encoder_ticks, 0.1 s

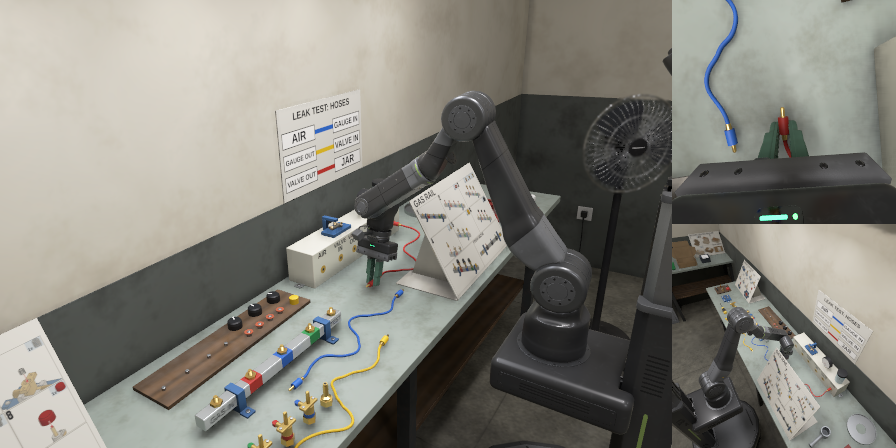R joints -6 39 87 16 52 -89, 553 34 27, 2 22 -97, 100 -9 0, 13. Torso joints 390. Base. Camera -152 1134 742, 56 -74 -38, -81 -59 -5
1985,2496,3039,2232,2642,1035,13,390,0,0,2048

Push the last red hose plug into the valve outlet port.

1993,2458,3019,2220,2690,1096,0,390,0,0,2048
